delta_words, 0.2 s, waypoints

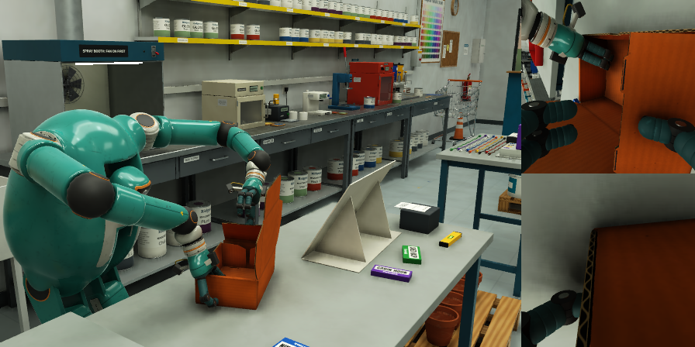R -102 632 1238, 38 92 -8, 24 -2 97, 5, tips 0 -11 127, 12 10 129, -12 11 126. L -40 481 1445, -17 60 -78, 12 80 59, 49, tips 0 33 131, 12 -33 132, -12 -33 132. Base. Camera 1438, 0 23 97, 100 -1 0

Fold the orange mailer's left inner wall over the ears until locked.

R left 2 down 10 near 1 tipaway 0 close 5t500514491i500484493m500496498 L right 6 down 2 away 29 tipnear 4 tipleft 1 close 1t500499500i500500500m500499500 B500500500
